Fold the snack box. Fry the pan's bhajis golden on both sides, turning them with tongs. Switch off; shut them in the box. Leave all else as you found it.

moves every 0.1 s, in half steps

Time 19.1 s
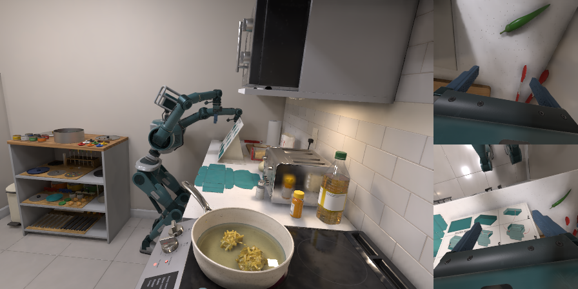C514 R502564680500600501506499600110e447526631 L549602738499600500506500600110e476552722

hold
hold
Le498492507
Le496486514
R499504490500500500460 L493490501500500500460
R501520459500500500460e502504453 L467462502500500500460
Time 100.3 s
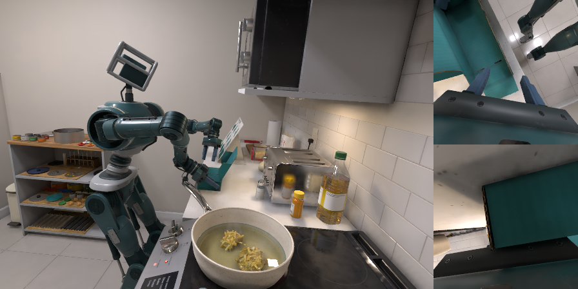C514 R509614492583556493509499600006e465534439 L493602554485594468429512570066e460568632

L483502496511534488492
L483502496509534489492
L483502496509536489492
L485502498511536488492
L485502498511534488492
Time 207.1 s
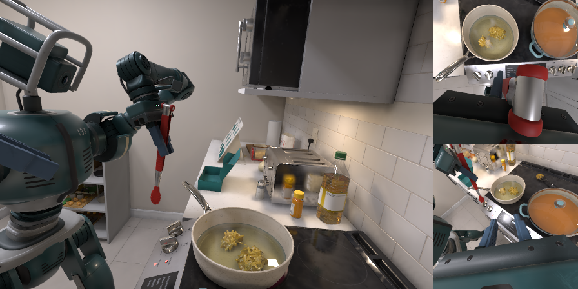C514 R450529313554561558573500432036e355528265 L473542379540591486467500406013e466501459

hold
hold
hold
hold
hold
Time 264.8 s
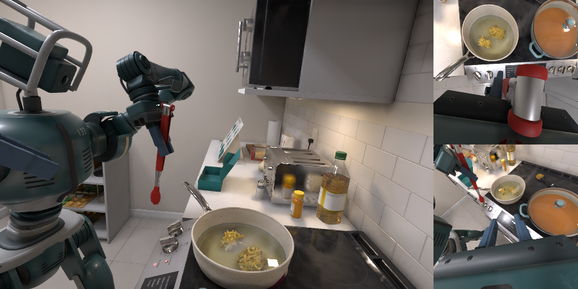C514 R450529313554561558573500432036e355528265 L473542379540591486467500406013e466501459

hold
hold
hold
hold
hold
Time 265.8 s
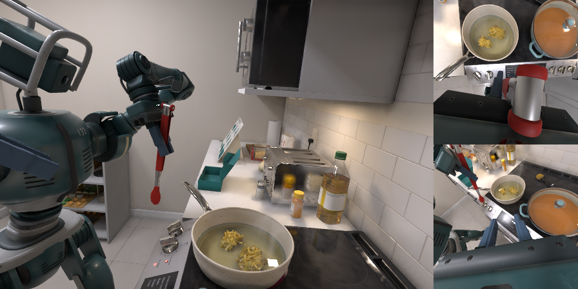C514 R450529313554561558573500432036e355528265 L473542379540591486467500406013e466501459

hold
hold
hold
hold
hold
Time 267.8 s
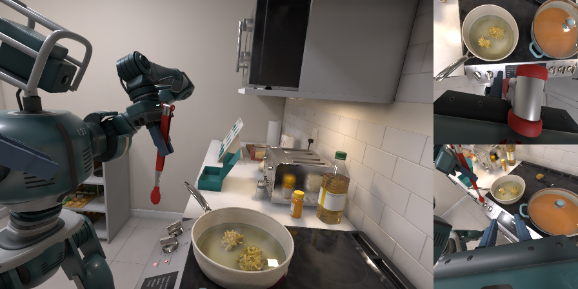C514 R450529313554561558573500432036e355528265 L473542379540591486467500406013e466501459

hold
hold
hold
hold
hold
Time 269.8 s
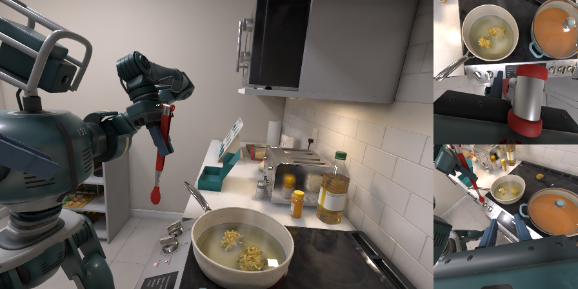C514 R450529313554561558573500432036e355528265 L473542379540591486467500406013e466501459

hold
hold
hold
hold
hold
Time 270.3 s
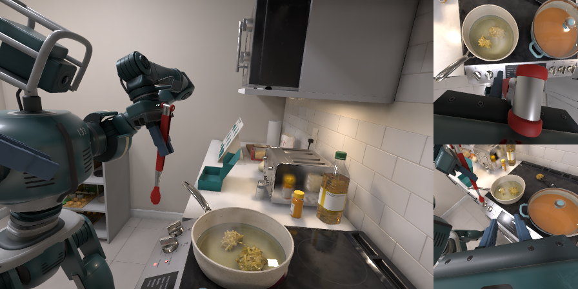C514 R450529313554561558573500432036e355528265 L473542379540591486467500406013e466501459

hold
hold
hold
hold
hold
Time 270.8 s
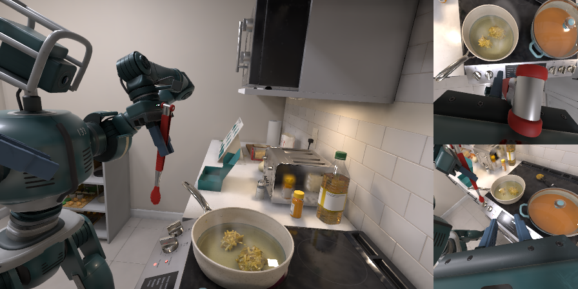C514 R450529313554561558573500432036e355528265 L473542379540591486467500406013e466501459

hold
hold
hold
hold
hold
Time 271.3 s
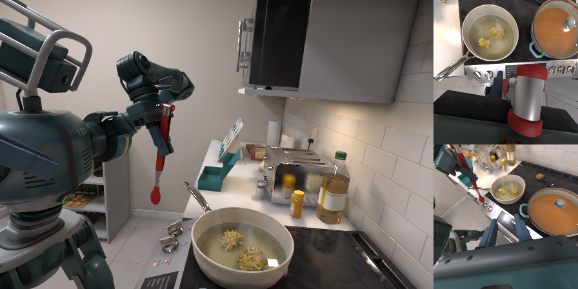C514 R450529313554561558573500432036e355528265 L473542379540591486467500406013e466501459

hold
hold
hold
hold
hold
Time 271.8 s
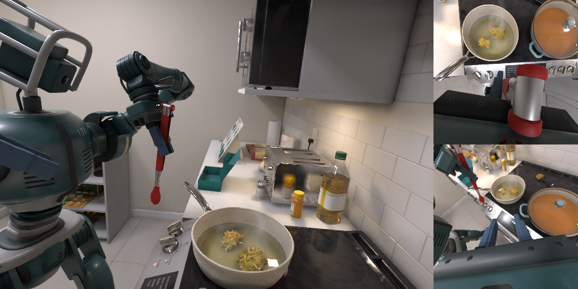C514 R450529313554561558573500432036e355528265 L473542379540591486467500406013e466501459

hold
hold
hold
hold
hold
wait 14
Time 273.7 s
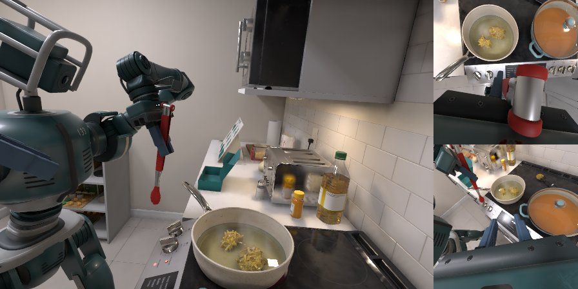C514 R450529313554561558573500432036e355528265 L473542379540591486467500406013e466501459

hold
hold
hold
hold
hold
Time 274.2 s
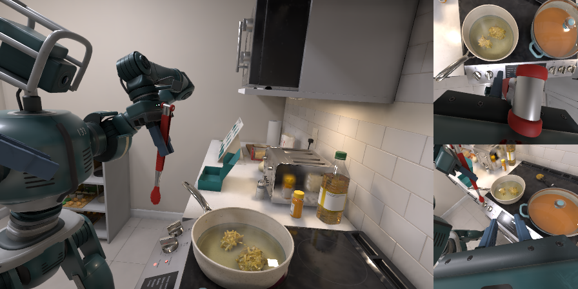C514 R450529313554561558573500432036e355528265 L473542379540591486467500406013e466501459

hold
hold
hold
hold
hold
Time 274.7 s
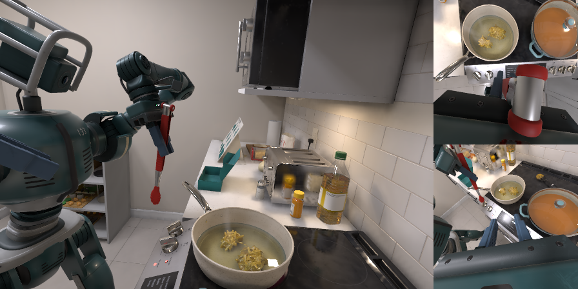C514 R450529313554561558573500432036e355528265 L473542379540591486467500406013e466501459

hold
hold
hold
hold
hold
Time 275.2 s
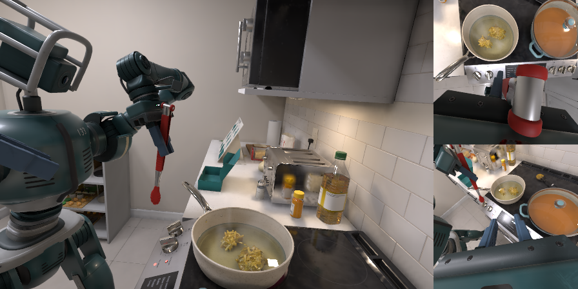C514 R450529313554561558573500432036e355528265 L473542379540591486467500406013e466501459

hold
hold
hold
hold
hold
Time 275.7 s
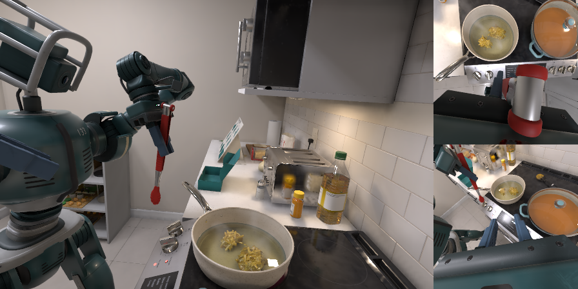C514 R450529313554561558573500432036e355528265 L473542379540591486467500406013e466501459

hold
hold
hold
hold
hold
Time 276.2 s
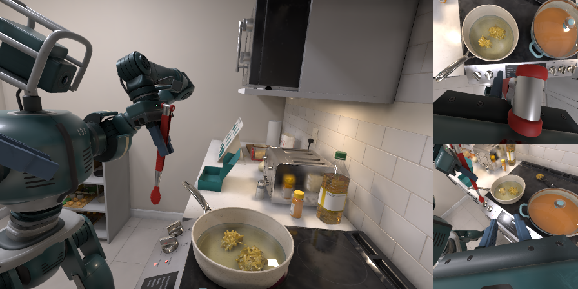C514 R450529313554561558573500432036e355528265 L473542379540591486467500406013e466501459

hold
hold
hold
hold
hold
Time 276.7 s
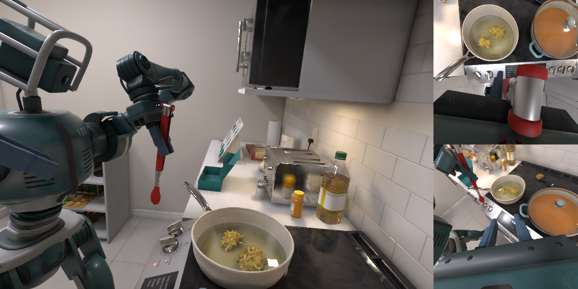C514 R450529313554561558573500432036e355528265 L473542379540591486467500406013e466501459

hold
hold
hold
hold
hold
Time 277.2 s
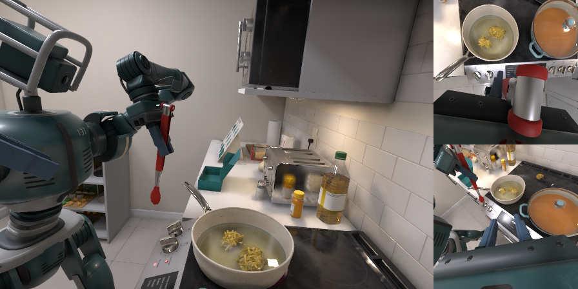C514 R450529313554561558573500432036e355528265 L473542379540591486467500406013e466501459

hold
hold
hold
hold
hold
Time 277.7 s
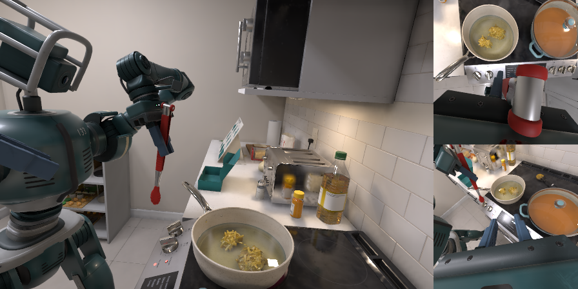C514 R450529313554561558573500432036e355528265 L473542379540591486467500406013e466501459

hold
hold
hold
hold
hold
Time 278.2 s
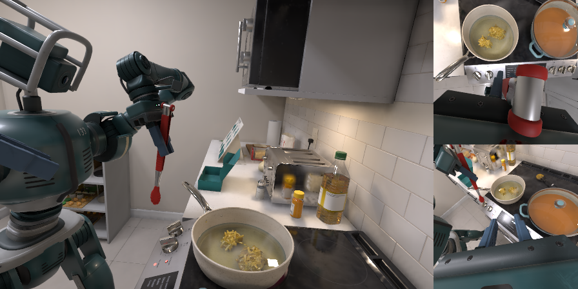C514 R450529313554561558573500432036e355528265 L473542379540591486467500406013e466501459

hold
hold
hold
hold
hold
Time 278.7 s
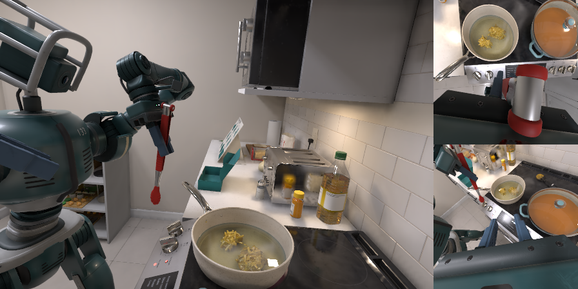C514 R450529313554561558573500432036e355528265 L473542379540591486467500406013e466501459

hold
hold
hold
hold
hold
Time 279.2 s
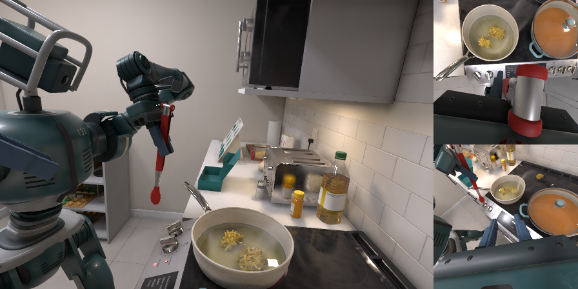C514 R450529313554561558573500432036e355528265 L473542379540591486467500406013e466501459

hold
hold
hold
hold
hold
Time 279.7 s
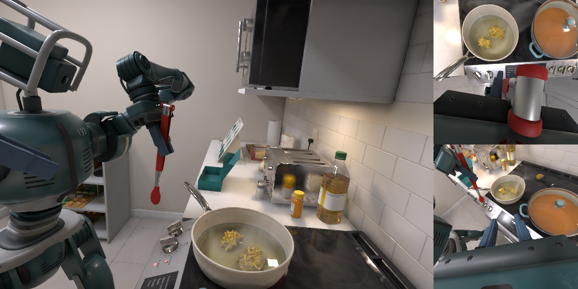C514 R450529313554561558573500432036e355528265 L473542379540591486467500406013e466501459

hold
hold
hold
hold
hold
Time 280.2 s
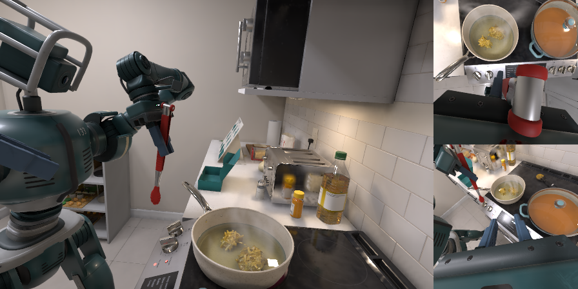C514 R450529313554561558573500432036e355528265 L473542379540591486467500406013e466501459

hold
hold
hold
hold
hold
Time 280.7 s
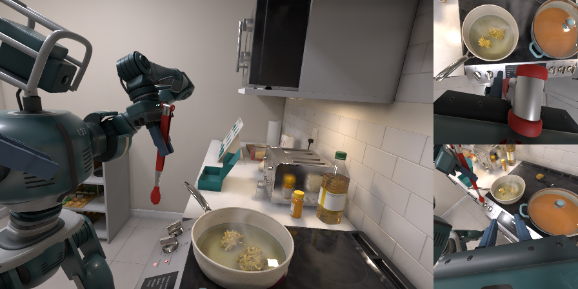C514 R450529313554561558573500432036e355528265 L473542379540591486467500406013e466501459

hold
hold
hold
hold
hold
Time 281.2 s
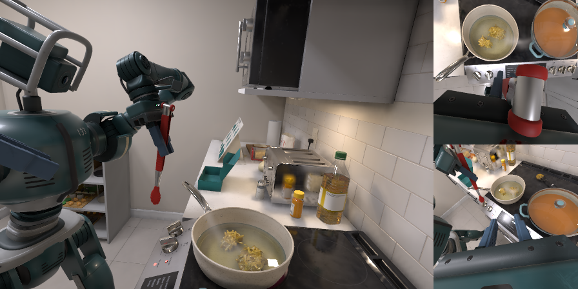C514 R450529313554561558573500432036e355528265 L473542379540591486467500406013e466501459

hold
hold
hold
hold
hold
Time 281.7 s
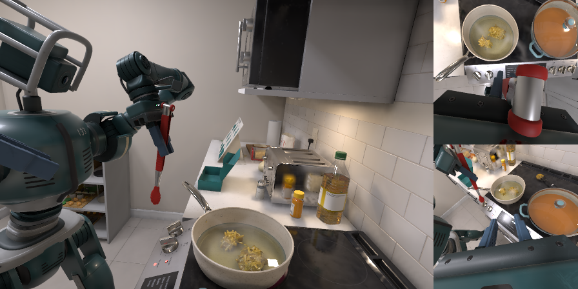C514 R450529313554561558573500432036e355528265 L473542379540591486467500406013e466501459

hold
hold
hold
hold
hold
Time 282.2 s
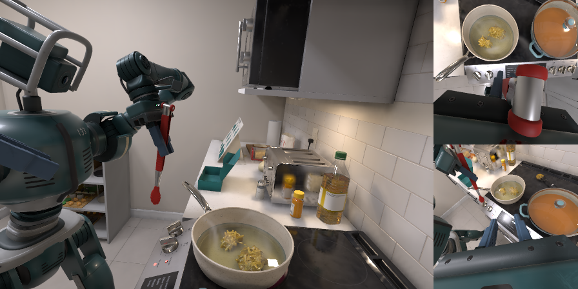C514 R450529313554561558573500432036e355528265 L473542379540591486467500406013e466501459

hold
hold
hold
hold
hold
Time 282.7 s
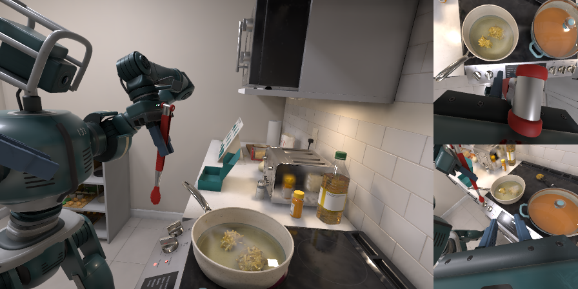C514 R450529313554561558573500432036e355528265 L473542379540591486467500406013e466501459

hold
hold
hold
hold
hold
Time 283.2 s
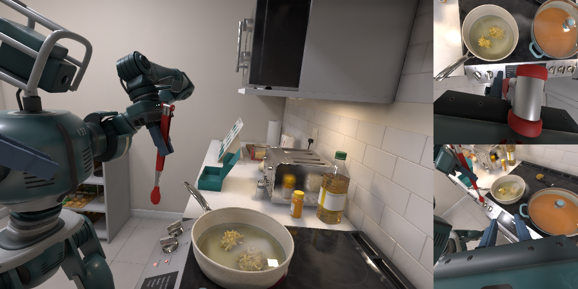C514 R450529313554561558573500432036e355528265 L473542379540591486467500406013e466501459

hold
hold
hold
hold
hold
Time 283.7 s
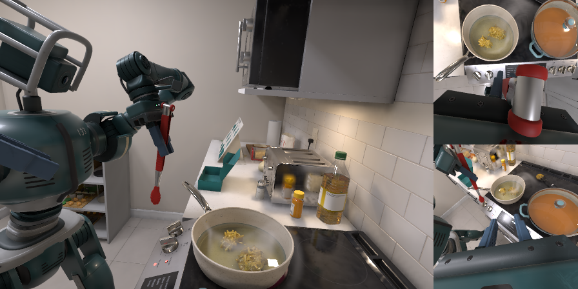C514 R450529313554561558573500432036e355528265 L473542379540591486467500406013e466501459

hold
hold
hold
hold
hold
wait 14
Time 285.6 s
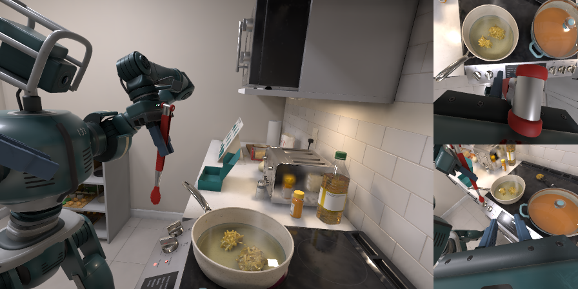C514 R450529313554561558573500432036e355528265 L473542379540591486467500406013e466501459

hold
hold
hold
hold
hold
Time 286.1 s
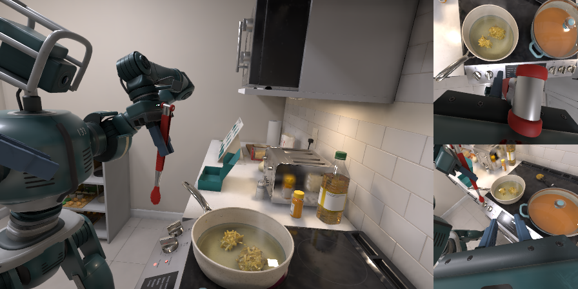C514 R450529313554561558573500432036e355528265 L473542379540591486467500406013e466501459

hold
hold
hold
hold
hold
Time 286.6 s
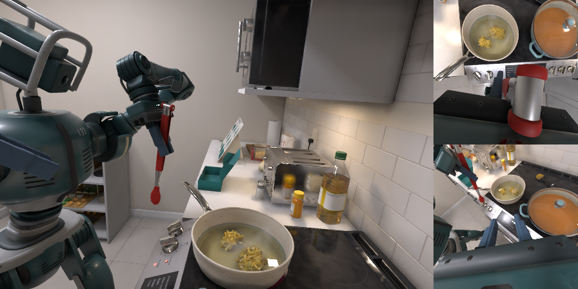C514 R450529313554561558573500432036e355528265 L473542379540591486467500406013e466501459

hold
hold
hold
hold
hold
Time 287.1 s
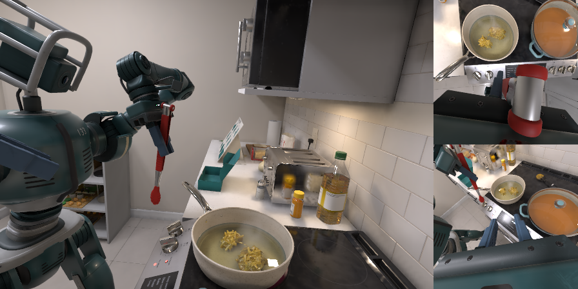C514 R450529313554561558573500432036e355528265 L473542379540591486467500406013e466501459

hold
hold
hold
hold
hold
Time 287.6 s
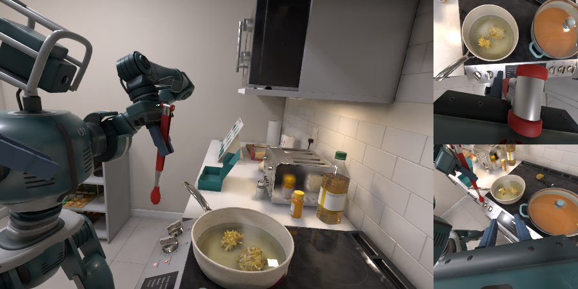C514 R450529313554561558573500432036e355528265 L473542379540591486467500406013e466501459

hold
hold
hold
hold
hold
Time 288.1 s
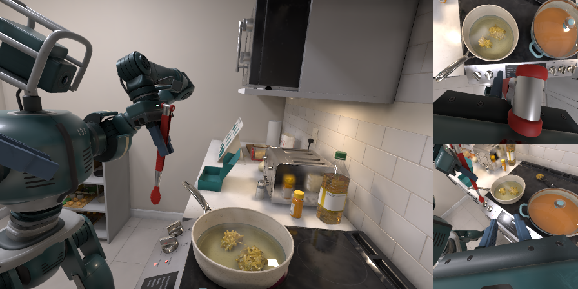C514 R450529313554561558573500432036e355528265 L473542379540591486467500406013e466501459

hold
hold
hold
hold
hold
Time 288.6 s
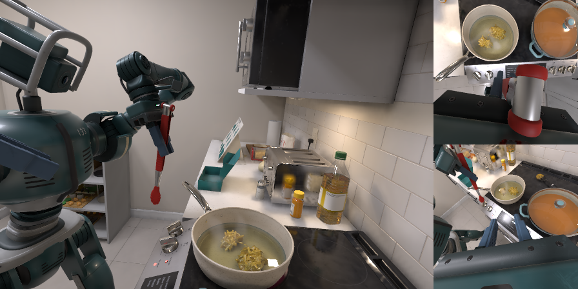C514 R450529313554561558573500432036e355528265 L473542379540591486467500406013e466501459

hold
hold
hold
hold
hold
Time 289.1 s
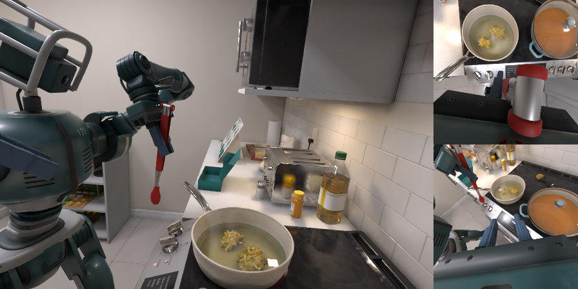C514 R450529313554561558573500432036e355528265 L473542379540591486467500406013e466501459

hold
hold
hold
hold
hold
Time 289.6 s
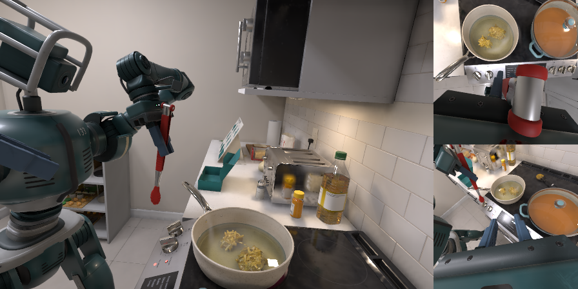C514 R450529313554561558573500432036e355528265 L473542379540591486467500406013e466501459

hold
hold
hold
hold
hold
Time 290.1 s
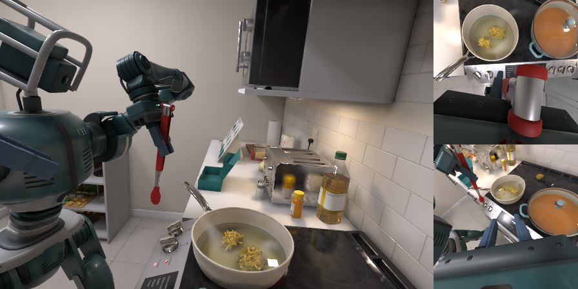C514 R450529313554561558573500432036e355528265 L473542379540591486467500406013e466501459

hold
hold
hold
hold
hold
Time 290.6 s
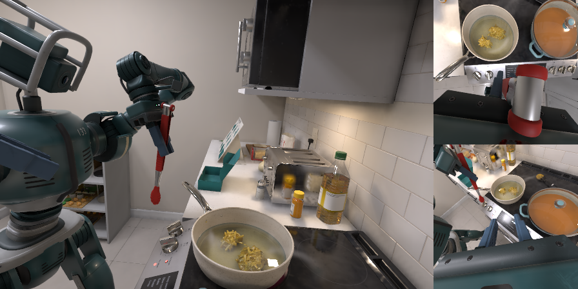C514 R450529313554561558573500432036e355528265 L473542379540591486467500406013e466501459

hold
hold
hold
hold
hold
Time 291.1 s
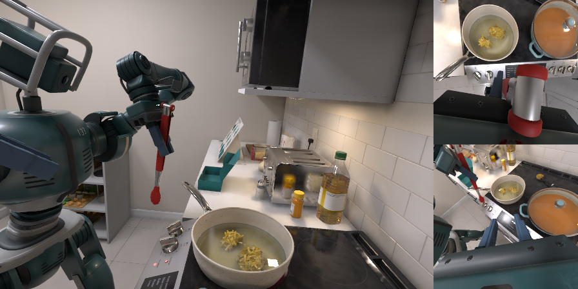C514 R450529313554561558573500432036e355528265 L473542379540591486467500406013e466501459

hold
hold
hold
hold
hold
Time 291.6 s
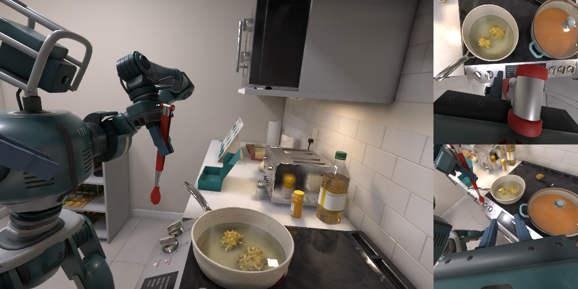C514 R450529313554561558573500432036e355528265 L473542379540591486467500406013e466501459

hold
hold
hold
hold
hold
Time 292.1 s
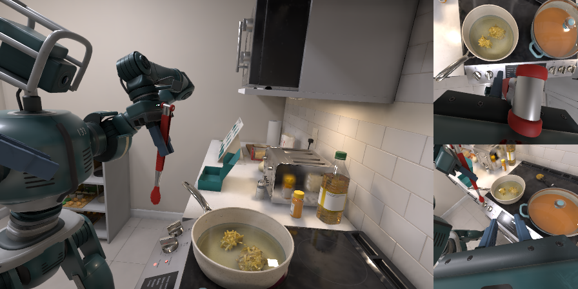C514 R450529313554561558573500432036e355528265 L473542379540591486467500406013e466501459

hold
hold
hold
hold
hold
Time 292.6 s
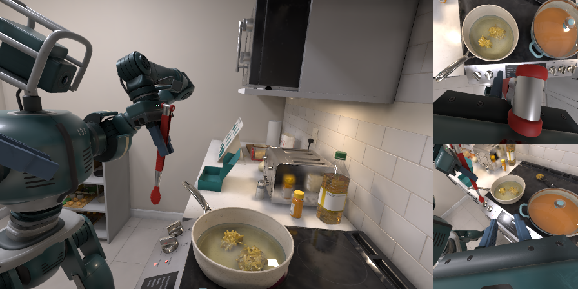C514 R450529313554561558573500432036e355528265 L473542379540591486467500406013e466501459

hold
hold
hold
hold
hold
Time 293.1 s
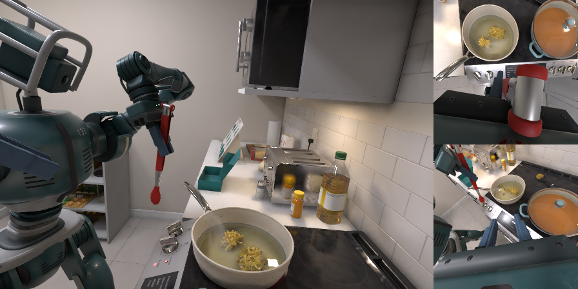C514 R450529313554561558573500432036e355528265 L473542379540591486467500406013e466501459

hold
hold
hold
hold
hold
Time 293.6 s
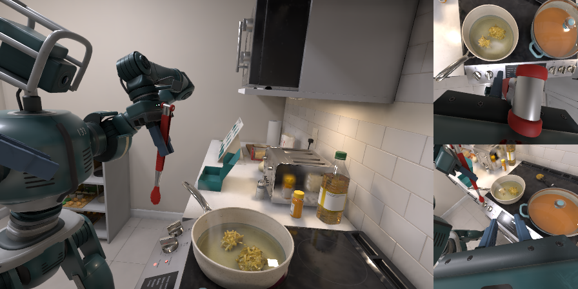C514 R450529313554561558573500432036e355528265 L473542379540591486467500406013e466501459

hold
hold
hold
hold
hold
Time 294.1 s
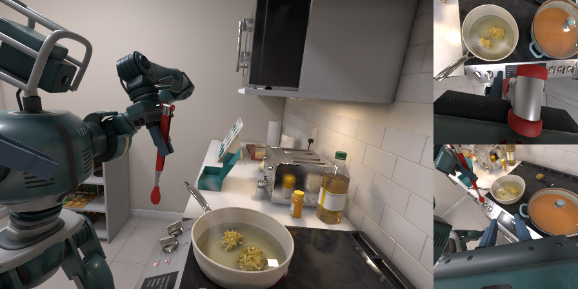C514 R450529313554561558573500432036e355528265 L473542379540591486467500406013e466501459

hold
hold
hold
hold
hold
